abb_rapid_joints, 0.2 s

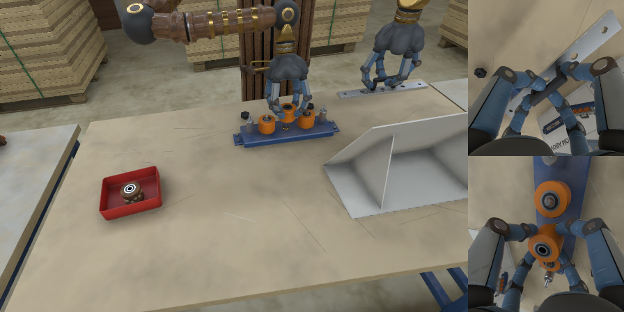R joints 34 76 -101 129 53 -91 -46, 549 -21 95, 32 4 -94, -75 61 -23, 50, tips 0 -33 178, 36 0 178, 1 36 178, -34 1 177. L joints 68 88 -95 132 85 -88 -18, 508 288 160, 0 0 -100, -13 99 0, 73, tips 0 47 179, 14 1 166, -1 -46 179, -15 1 167. Torso joints 388. Base. Camera 1288 -147 612, -72 -6 -69, -1 100 -8
T_ROB_R: MoveAbsJ [33.8,76.1,-100.7,129.4,53.1,-90.6,-45.9], vmax, fine, tool0;
T_ROB_R: g_MoveTo 49.8;
T_ROB_R: Set_thumb [0.0,-33.0,177.8];
T_ROB_R: Set_index [35.6,0.3,177.7];
T_ROB_R: Set_middle [0.7,36.4,178.3];
T_ROB_R: Set_ring [-34.4,0.9,177.3];
T_ROB_L: MoveAbsJ [67.9,87.7,-95.0,131.9,84.7,-87.8,-18.2], vmax, fine, tool0;
T_ROB_L: g_MoveTo 73.1;
T_ROB_L: Set_thumb [0.0,47.1,179.1];
T_ROB_L: Set_index [13.8,0.7,166.3];
T_ROB_L: Set_middle [-0.6,-45.5,179.0];
T_ROB_L: Set_ring [-15.1,0.7,166.8];
Set_torso [388.3];
Set_base [0.0,0.0,0.0];

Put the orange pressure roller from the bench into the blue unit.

T_ROB_R: MoveAbsJ [33.9,75.7,-101.3,129.3,52.5,-90.3,-45.9], vmax, fine, tool0;
T_ROB_R: g_MoveTo 34.8;
T_ROB_R: Set_thumb [0.0,-10.5,166.4];
T_ROB_R: Set_index [1.8,2.1,159.7];
T_ROB_R: Set_middle [0.1,0.6,158.4];
T_ROB_R: Set_ring [-3.3,-1.7,161.2];
T_ROB_L: MoveAbsJ [68.0,87.7,-94.9,132.0,84.8,-87.9,-18.2], vmax, fine, tool0;
T_ROB_L: g_MoveTo 58.4;
T_ROB_L: Set_thumb [-1.0,19.1,168.1];
T_ROB_L: Set_index [6.9,1.9,161.3];
T_ROB_L: Set_middle [0.4,-8.5,162.0];
T_ROB_L: Set_ring [-7.1,1.7,160.8];
